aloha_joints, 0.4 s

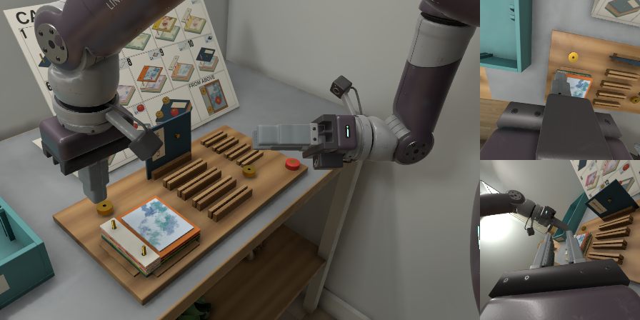R joints -21 9 83 89 -16 -92 -137, 438 22 154, 80 60 2, 45 -57 -69, 27. L joints 1 44 19 63 2 45 -14, 600 197 99, 15 -2 -99, -20 -98 -1, 0. Torso joints 680. Base. Camera 252 455 450, 37 -72 -59, -87 -50 7
[0.024, 0.776, 0.339, 1.098, 0.036, 0.781, -0.246, 0.00, -0.363, 0.159, 1.442, 1.559, -0.284, -1.609, -2.384, 0.28, 0.680, 0.000, 0.000, 0.000]

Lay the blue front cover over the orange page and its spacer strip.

[0.024, 0.775, 0.340, 1.099, 0.035, 0.781, -0.245, 0.00, 0.150, 0.476, 1.246, 1.106, -1.179, -1.475, -2.491, 0.28, 0.680, 0.000, 0.000, 0.000]
